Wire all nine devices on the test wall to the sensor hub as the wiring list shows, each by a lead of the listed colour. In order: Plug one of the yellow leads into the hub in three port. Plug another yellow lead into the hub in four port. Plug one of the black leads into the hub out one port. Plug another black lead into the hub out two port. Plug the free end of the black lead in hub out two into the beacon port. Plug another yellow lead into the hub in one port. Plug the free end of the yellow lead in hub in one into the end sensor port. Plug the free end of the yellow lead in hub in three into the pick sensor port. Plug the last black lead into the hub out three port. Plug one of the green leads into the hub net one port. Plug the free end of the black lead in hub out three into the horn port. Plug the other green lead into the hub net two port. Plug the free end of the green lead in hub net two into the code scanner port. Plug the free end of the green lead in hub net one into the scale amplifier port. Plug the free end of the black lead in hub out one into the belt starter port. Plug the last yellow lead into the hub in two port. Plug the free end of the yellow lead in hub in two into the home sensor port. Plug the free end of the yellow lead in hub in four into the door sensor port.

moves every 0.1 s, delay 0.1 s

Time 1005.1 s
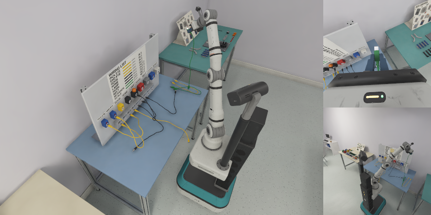C546 R550668599457570557579500561014e588700509

hold
hold
hold
hold
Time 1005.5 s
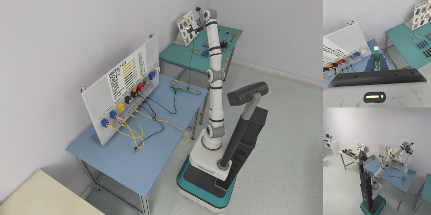C546 R550668598457570557579500561014e588700508

hold
hold
hold
hold
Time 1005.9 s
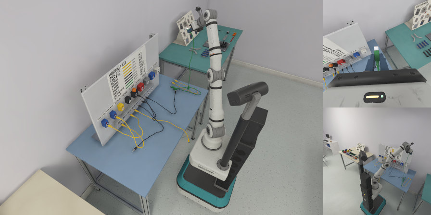C546 R550668598457570557579500561014e588700508

hold
hold
hold
hold
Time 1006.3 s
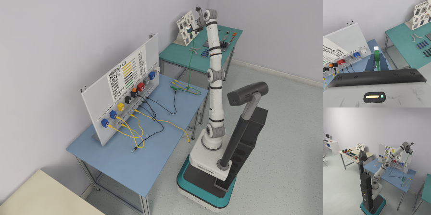C546 R550668598457570557579500561014e588700508

R501508501499500499500
R502518502497500498500
R503526501496500497500
R502529500496500497500
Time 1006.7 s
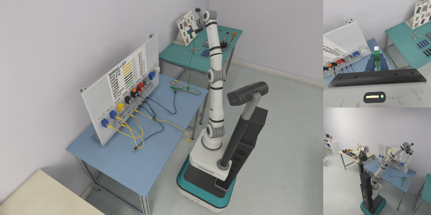C546 R550671599457571555579500561014e589698505

R498529494496500497500
R495526487496500497500
R492522481496500497500
R490520479497500497500
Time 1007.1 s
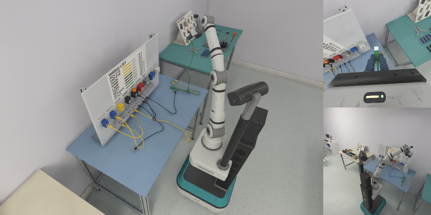C546 R550683597460576551579500561014e591694494

R489519478497500497500
R488519478497500497500
R489519478496500498500
R489518478496500498500
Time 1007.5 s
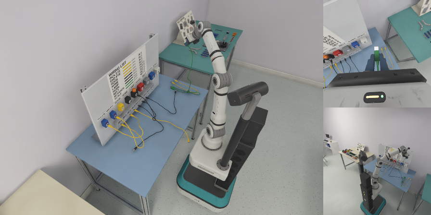C546 R546691588463579548579499561014e592691483

R491515481497500498500
R492513485498500498500
R495508491
R498504495
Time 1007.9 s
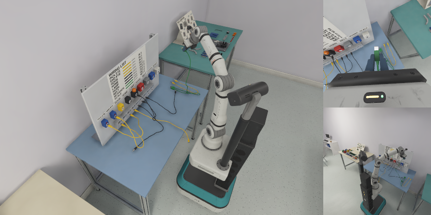C546 R542697581466582545579500561014e593690476

hold
hold
hold
hold
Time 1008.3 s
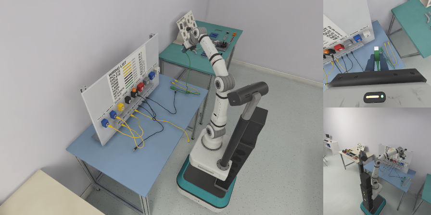C546 R541698580466583545579500561014e593690475

hold
hold
hold
R503493507500500501500
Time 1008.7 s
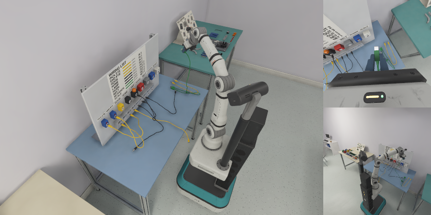C546 R541698580466583545579500561014e593690475

R507487514501500502500
R511482521502500502500
R512480523504500502500
R512478524504500502500
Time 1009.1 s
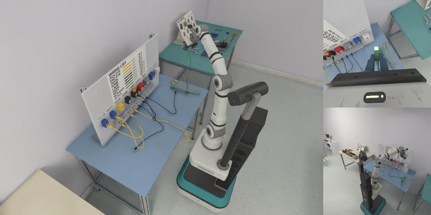C546 R544693585464581546579500561014e592691482

R512478524504500503500
R511478523504500503500
R511476521504500503500
R508471515505500503500
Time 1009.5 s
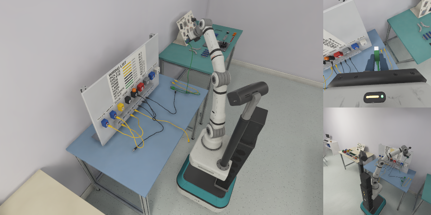C546 R548685594461578550579500561014e591693490

R506469509505500504500
R502468501505500504500
R500473496505500504500
R495484492503499502500
